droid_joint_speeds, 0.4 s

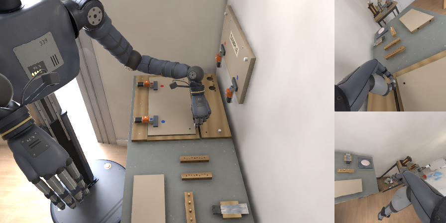R joints 81 50 -57 121 64 -100 61, 504 -192 1301, 0 0 -100, 100 0 0, 96, tips 15 -12 123, 21 106 124, 4 106 125, -13 107 122, -28 104 102. L joints 0 30 14 89 58 -73 -54, 464 393 923, 0 0 -100, -78 62 0, 1, tips 15 -35 124, 16 -58 126, 7 -43 66, -9 -40 58, -21 -40 53. Torso joints 885. Base. Camera 847 -263 1783, -44 53 -72, 77 63 -1

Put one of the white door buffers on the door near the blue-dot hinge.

[0.00, 0.00, 0.00, 0.00, 0.00, 0.00, 0.00, 0.00, 0.000, 0.000, 0.000, 0.000, 0.000, 0.000, 0.000, 0.000, 0.000, 0.000, 0.000, 0.000, 0.000, 0.000, 0.000, -0.15, -0.06, 0.02, 0.07, -0.02, 0.08, -0.04, 1.00, 0.000, 0.000, 0.000, 0.000, 0.000, 0.000, 0.000, -0.003, -0.003, -0.002, -0.002, -0.002, 0.000, 0.000, 0.000, -0.001, 0.000, 0.000, 0.000]
